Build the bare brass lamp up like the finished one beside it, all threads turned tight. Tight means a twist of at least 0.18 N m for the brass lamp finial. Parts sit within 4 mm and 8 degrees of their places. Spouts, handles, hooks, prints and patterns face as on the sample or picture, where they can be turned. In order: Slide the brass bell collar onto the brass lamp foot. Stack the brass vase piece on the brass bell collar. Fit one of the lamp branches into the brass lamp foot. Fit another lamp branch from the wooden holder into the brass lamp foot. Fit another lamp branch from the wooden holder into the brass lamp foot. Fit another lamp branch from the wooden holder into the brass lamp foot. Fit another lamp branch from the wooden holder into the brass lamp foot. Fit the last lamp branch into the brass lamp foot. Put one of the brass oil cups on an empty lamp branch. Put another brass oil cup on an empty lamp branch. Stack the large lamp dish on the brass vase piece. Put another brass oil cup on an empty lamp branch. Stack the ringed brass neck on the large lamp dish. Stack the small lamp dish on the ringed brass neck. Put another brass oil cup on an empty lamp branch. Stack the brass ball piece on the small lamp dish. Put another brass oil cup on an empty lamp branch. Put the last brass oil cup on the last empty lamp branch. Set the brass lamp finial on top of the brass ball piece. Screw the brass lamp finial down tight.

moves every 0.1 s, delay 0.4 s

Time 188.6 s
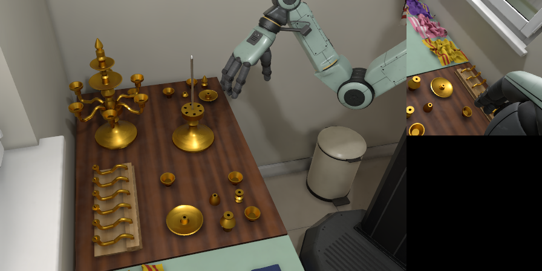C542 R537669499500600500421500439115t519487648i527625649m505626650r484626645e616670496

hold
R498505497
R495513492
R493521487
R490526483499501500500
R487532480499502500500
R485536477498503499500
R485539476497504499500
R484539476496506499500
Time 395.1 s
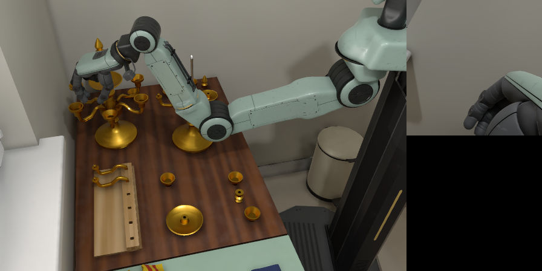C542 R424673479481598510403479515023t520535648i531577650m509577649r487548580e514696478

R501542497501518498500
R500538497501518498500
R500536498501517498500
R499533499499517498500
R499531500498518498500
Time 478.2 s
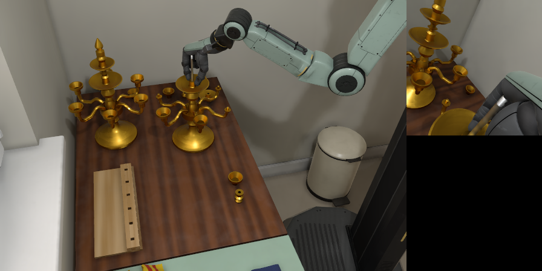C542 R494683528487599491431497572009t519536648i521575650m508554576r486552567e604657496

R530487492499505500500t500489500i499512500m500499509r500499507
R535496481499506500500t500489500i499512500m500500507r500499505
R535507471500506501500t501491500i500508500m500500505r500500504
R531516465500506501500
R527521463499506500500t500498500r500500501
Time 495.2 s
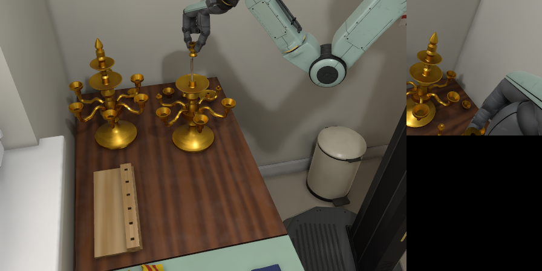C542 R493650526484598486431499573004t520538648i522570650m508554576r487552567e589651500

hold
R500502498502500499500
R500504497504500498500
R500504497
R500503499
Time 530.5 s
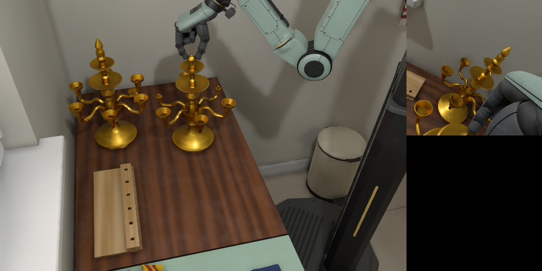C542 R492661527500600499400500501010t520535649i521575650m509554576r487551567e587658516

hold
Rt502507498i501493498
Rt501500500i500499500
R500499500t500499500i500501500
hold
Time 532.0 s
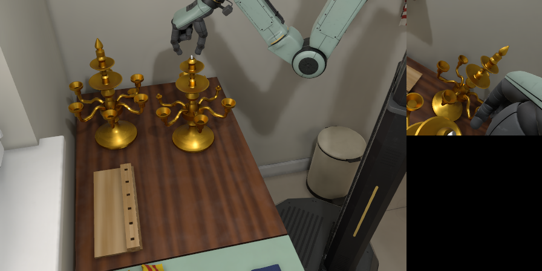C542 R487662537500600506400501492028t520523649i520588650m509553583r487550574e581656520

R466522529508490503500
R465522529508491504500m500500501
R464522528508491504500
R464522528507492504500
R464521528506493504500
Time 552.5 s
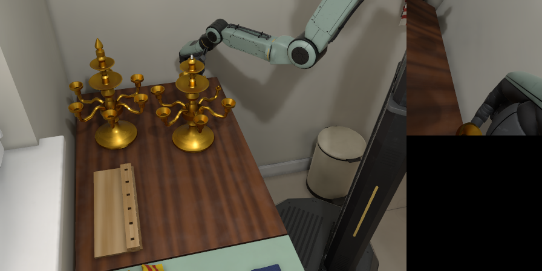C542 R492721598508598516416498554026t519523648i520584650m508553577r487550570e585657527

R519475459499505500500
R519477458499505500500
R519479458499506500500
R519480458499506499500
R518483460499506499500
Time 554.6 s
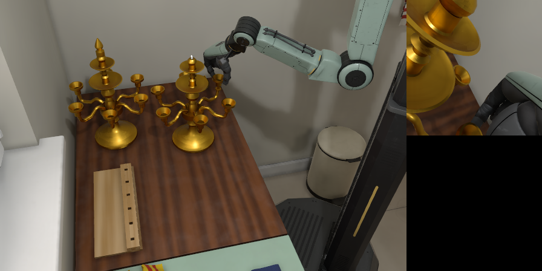C542 R515696549511599511430500572026t519523649i520584650m508554576r487552568e614661509

R500506500
R500505500
R500503500
hold
hold
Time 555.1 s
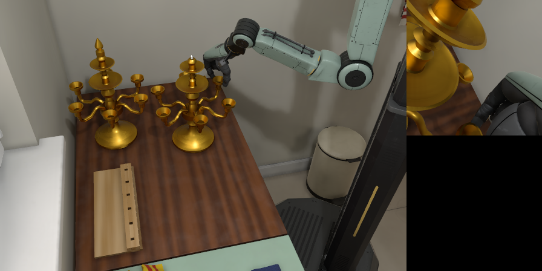C542 R515699549511599510431500572026t519523649i520584650m508554576r487552568e615661509

hold
R500500499500499500500t501504500i501496500
Rt501500500i500499500
R500499500t500499500i500501500
R500498500500501500500
R500497500t500499500i500501500
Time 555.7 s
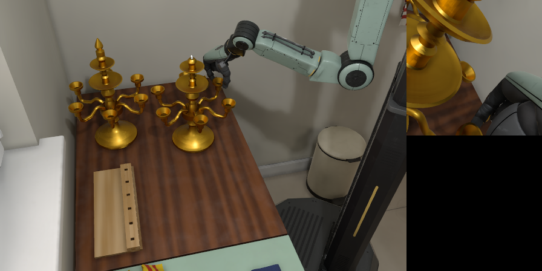C542 R515700549511599510430500571027t519523649i520584650m508554576r487552568e615661509

R500495500i500501500
R504492505t500495500i500505500m500500501r500500501
R509492512499500500500t500493500i500510500m500499506r500498505
R512499522498500501500t500493500i500510500m500500507r500497508
R510507531498499501500t501497500i500507500m500500507r500497508
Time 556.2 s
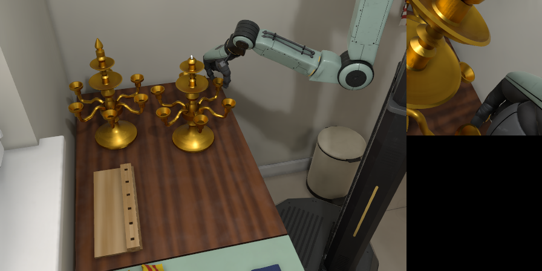C542 R515699549511599510431500572030t519521649i520586650m508554576r487552568e615661509

R503516537498500502500m499500507r500499506
R495522540498500503500m499499506
R487526539498500503500r500500502
R482527537499501503500m500500502
R481527534500501503500
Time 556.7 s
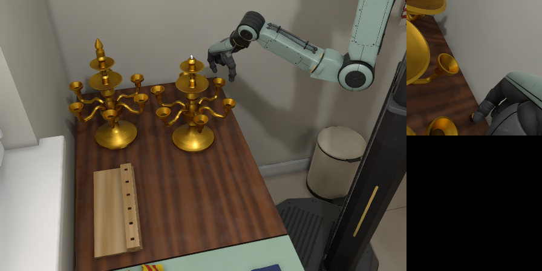C542 R519700563509599507430502571042t520514649i520597650m508553585r487549577e615661508

R482525531500500502500r500500501
R486521528500500502500
R490516523
R495508513
R498502504
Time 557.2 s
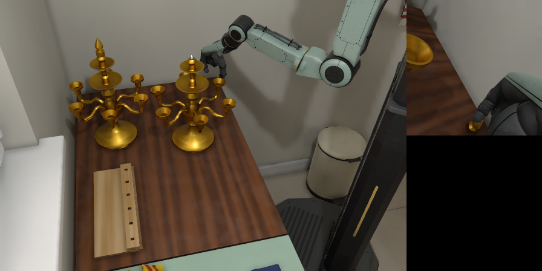C542 R509715582505600503430501572042t520514649i520597650m508553589r487549579e602661514

hold
hold
hold
hold
R499500500
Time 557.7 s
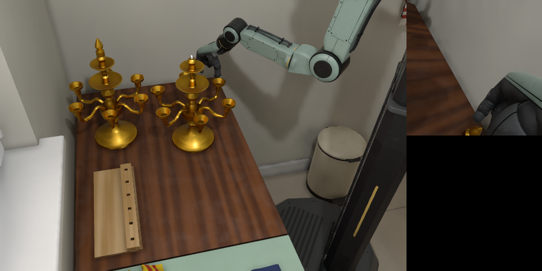C542 R507719589504600503430500572042t520514649i520597650m508553589r487549580e598661518

hold
hold
hold
Rt499500500i500502500m500500501
Rt499494501i502509501m499501514
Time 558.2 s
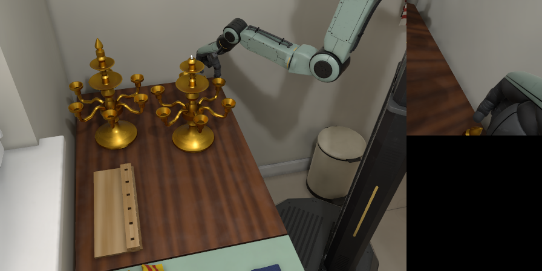C542 R506719589504600503430500572042t520514649i520597650m508553589r487549580e598661518

Rt499484501i505518501m499511537
Rt501481500i508519500m499545554
Rt501481498i507517498m501569543
Rt500487498i506510498m502559521
Rm501528502
Rm501510499
Rm500504500
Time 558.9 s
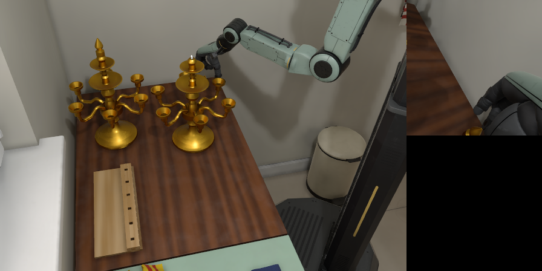C542 R506719589504600503430500572082t520497650i526617651m507579640r487549580e598661518

hold
hold
hold
hold
hold
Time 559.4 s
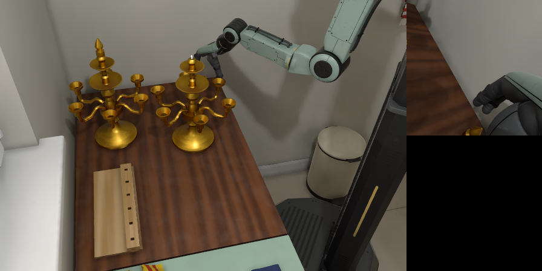C542 R506719589504600503430500572115t519487647i531625649m508626650r487549580e598661518

R498505510t500506502i500497501m500499500
R496509520t500509502i500493501m500495500
R495511527499500501500t500512501i500490501m500492500
R494511531498500502500t500512500i500490500m500490500
R495510531498501502500t500509499i500490499m500490500
R496509527499501502500t500508500i500490500m500489500
R497509519500500502500t500509500i500490500m500489500
R499510511500500501500t500510500i500490500m500489500
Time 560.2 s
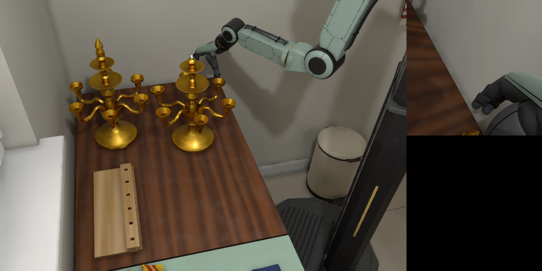C542 R504724598503600502430501572100t519498649i530615651m508619650r487549580e592659525

R500507505t500510500i500489500m500489500
R499503502t500510500i500489500m500489500
Rt500510500i500489500m500489500
Rt500509500i500495500m500489500
Rt500502500i500495500m500495500
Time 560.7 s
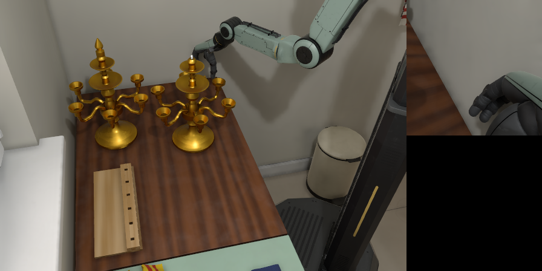C542 R502729609501600500431501572068t519513649i530599650m508602650r487549580e587657532

Rt500502500m500496500
hold
R500503500t500501500
R500508500500500501500t500501500
R500513500t500502500
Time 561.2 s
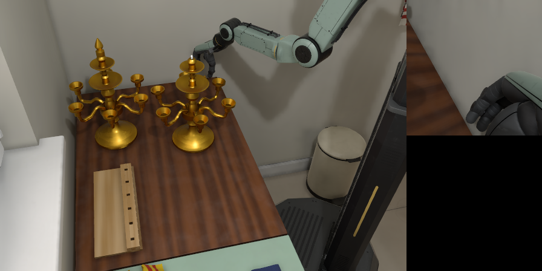C542 R502730609500600500431500572044t519524649i530587650m508587650r487549580e587657532

R501517500
R500518500
R500516500
R500512500
R500507500
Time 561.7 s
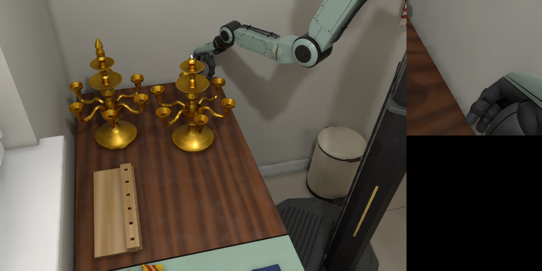C542 R502734609499600500431500572041t519526649i530585650m508586650r487549580e586656532

R500503500
hold
hold
Rt500502500i500498500m500498500
Rt500506500i500494500m500495500
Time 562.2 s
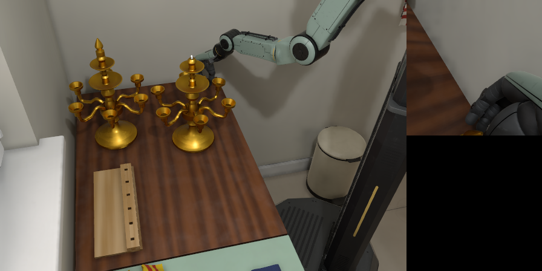C542 R502741609500600500431500572040t519527649i530585650m508586650r487549580e585656534

Rm500495500
Rt500505500i500494500m500495500
Rt500505500i500494500m500495500
Rt500505500i500494500m500495500
Rt500505500i500494500m500495500
Rt500500499i500494500m500495500
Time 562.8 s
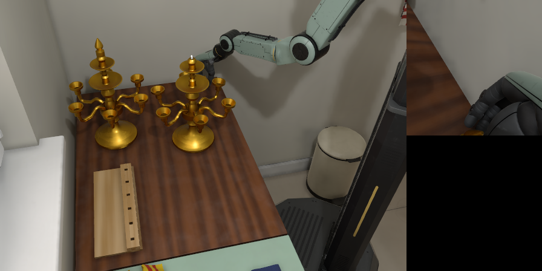C542 R502741609499600500431500572028t520532649i530579650m508580650r487549580e585656534

Ri500499500m500495500
Rt500503499i500497499m500499499
Rt501509499i500496499m500499499r500500499
Rt501514497i499495498m500498498r500500496
Rt501512497
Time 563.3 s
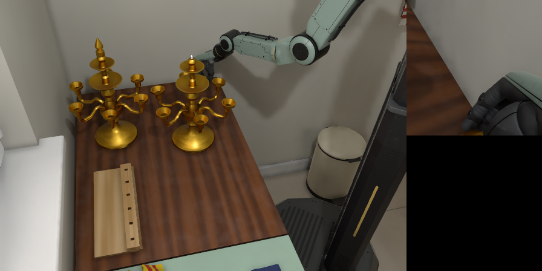C542 R502741609499600500431500572019t519534649i531572651m508573650r487549580e585656534

R500498500i499494498m500496498r500500496
R500494500500499500500t501510498r500500497
R499486498500498500500t501509498r500500497
R497478497500497500500r500500497
R495471494499494500500r500501497
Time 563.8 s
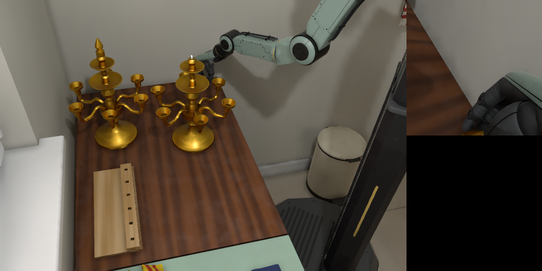C542 R502741609500600500431500572017t520537648i531572650m508574650r487549576e585656534

R493465491499491499500t501511497r500501497
R490460489500488499500t501513497i498493498m500495498r500501497
R489456487500486500500t502514496i498492497m500494498r500501497
R488453485499485500500
R488453485499484500500r500502498
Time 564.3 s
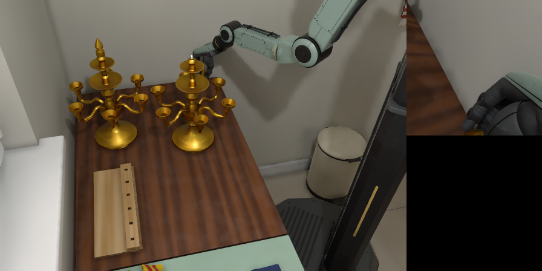C542 R500728607500600500424500565017t519537649i531572650m508574649r487550571e587657531

R488452486500484500500
R488453486499484500500
R488453486499484500500
R488453486499485500500
R489454487499486500500
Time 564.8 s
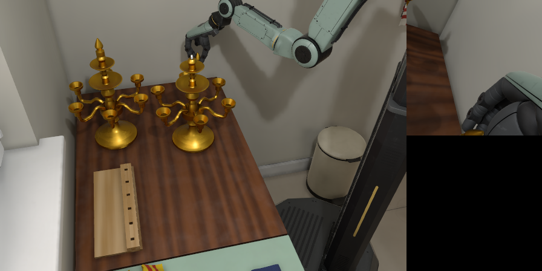C542 R494702599500600500409500541016t520537649i531572650m508573650r487552567e586656532

R490457488499488500500
R491463489499492500500
R492470491499495500500
R495483495500497500500
R499494499
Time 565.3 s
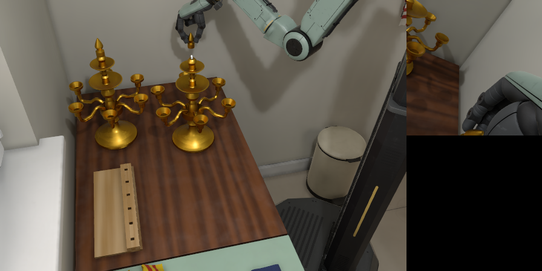C542 R488678591500600500401500515016t520537649i531572650m508573650r487552567e578653538

hold
hold
hold
B494500503
B484500509
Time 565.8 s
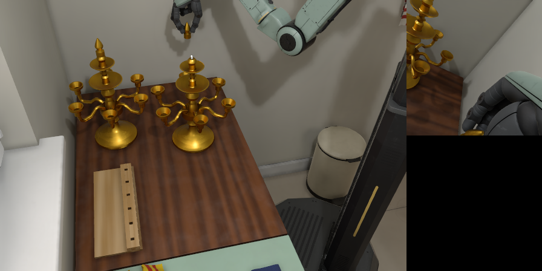C542 R486669588500600500401500510016t520537649i531572650m508573650r487552567e575651540

B473500516
B464499523
R504497497 B456499529
B450498531
R500499499 B446498532
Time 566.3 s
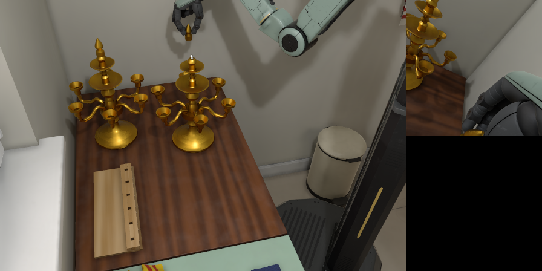C542 R489670583500600499400500508016t520537649i531572650m508573650r487552567e580651536

B444498532
B444498532
B446498531
B450499528
B456499525
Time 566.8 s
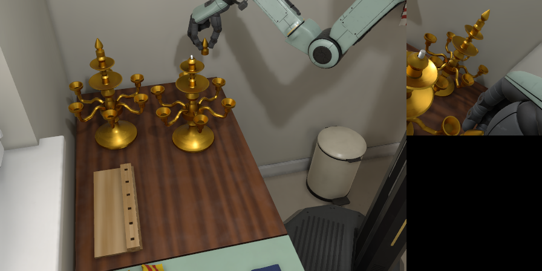C542 R507670554500600500400500496016t520537649i531572650m508573650r487552567e602651519

B465499522
B475499515
R498501502 B485500508
hold
hold
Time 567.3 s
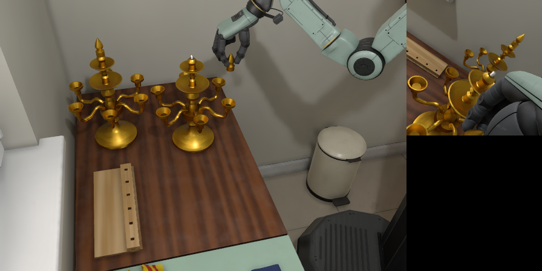C542 R527669531499600500401499485016t520537649i531572650m508573650r487552567e624651506

R486493501500499500500 B500500500
R475484500500497500500
R469476499500494500500
R463472499499491500500
R458470500499489500500
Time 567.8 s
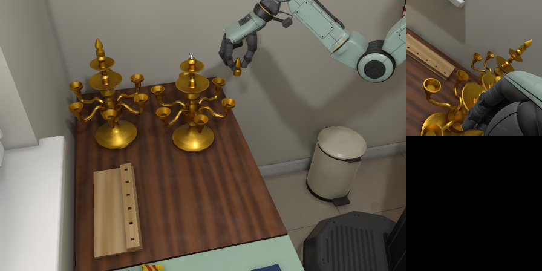C542 R527668529499600500401499483016t520537649i531572650m508573650r487552567e626650505

R457472501500488501500
R459474500500488501500
R464478499500489501500
R473488498501491501500
R482497499501494501500
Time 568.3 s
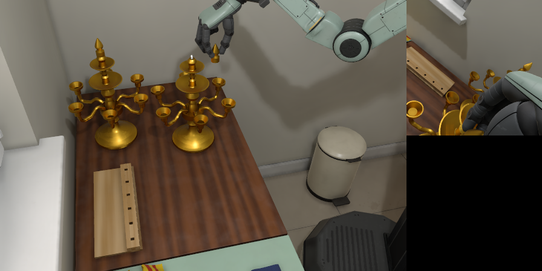C542 R506654528500600499406500466016t520537649i531572650m508573650r487552567e604634513

R490501500500496501500
R495501500
hold
hold
hold
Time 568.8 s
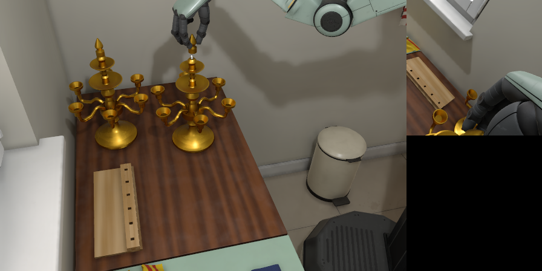C542 R492649527500600500412500452016t520537649i531572650m508573650r487552567e592620516

hold
R502502500
R503504499501500501500
R502504499
R501503500
